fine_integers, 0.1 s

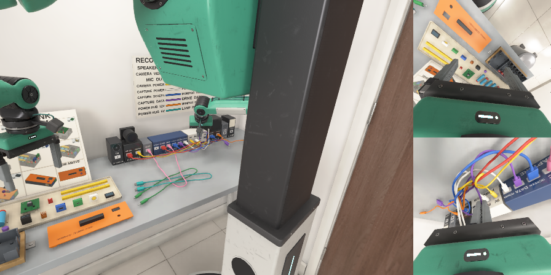R 513 -376 97, 39 -31 -87, 62 78 0, 2. L 368 342 212, 0 0 -100, -41 91 0, 110. Base. Camera -291 397 548, 64 -66 -39, -70 -71 5
51347,-37593,9725,8729,24929,-2281,210,36757,34156,21202,-6528,30707,38,11000,0,0,0

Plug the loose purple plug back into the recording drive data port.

51422,-37390,9888,8292,25067,-2173,26,36766,34166,21198,-6530,30710,44,11000,8,1,0
